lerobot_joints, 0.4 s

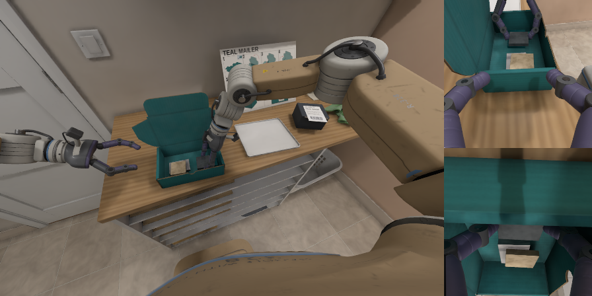R joints 100 15 -109 86 -52 15 -13, 438 -52 29, 1 38 -93, -100 3 0, 48, tips 0 -29 146, 0 36 146. L joints 80 50 -84 82 -45 47 136, 445 163 117, -4 -91 -42, -100 4 0, 62, tips 0 40 146, 0 -39 147. Torso joints 465. Base. Camera 100 -21 481, 63 -19 -76, -28 -96 0
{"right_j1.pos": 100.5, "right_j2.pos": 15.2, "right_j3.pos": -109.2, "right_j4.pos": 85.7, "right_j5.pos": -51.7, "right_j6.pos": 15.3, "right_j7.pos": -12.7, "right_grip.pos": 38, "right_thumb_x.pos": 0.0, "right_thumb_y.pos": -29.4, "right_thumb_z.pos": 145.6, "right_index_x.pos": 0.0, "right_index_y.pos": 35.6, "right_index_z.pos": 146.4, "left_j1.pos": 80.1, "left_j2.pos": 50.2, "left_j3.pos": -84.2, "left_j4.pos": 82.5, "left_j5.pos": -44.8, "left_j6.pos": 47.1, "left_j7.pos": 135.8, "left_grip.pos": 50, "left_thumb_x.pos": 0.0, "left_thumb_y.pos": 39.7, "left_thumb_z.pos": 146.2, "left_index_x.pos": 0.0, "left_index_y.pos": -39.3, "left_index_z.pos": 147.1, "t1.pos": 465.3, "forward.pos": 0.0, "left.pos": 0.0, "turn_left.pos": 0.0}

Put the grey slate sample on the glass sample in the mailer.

{"right_j1.pos": 101.0, "right_j2.pos": 15.4, "right_j3.pos": -108.9, "right_j4.pos": 86.2, "right_j5.pos": -52.1, "right_j6.pos": 15.5, "right_j7.pos": -12.4, "right_grip.pos": 28, "right_thumb_x.pos": 0.0, "right_thumb_y.pos": -29.0, "right_thumb_z.pos": 145.7, "right_index_x.pos": 0.0, "right_index_y.pos": 34.1, "right_index_z.pos": 146.4, "left_j1.pos": 87.0, "left_j2.pos": 49.7, "left_j3.pos": -81.0, "left_j4.pos": 85.2, "left_j5.pos": -50.6, "left_j6.pos": 45.8, "left_j7.pos": 141.6, "left_grip.pos": 31, "left_thumb_x.pos": 0.0, "left_thumb_y.pos": 27.1, "left_thumb_z.pos": 146.2, "left_index_x.pos": 0.0, "left_index_y.pos": -26.8, "left_index_z.pos": 147.1, "t1.pos": 465.2, "forward.pos": 0.0, "left.pos": 0.0, "turn_left.pos": 0.0}
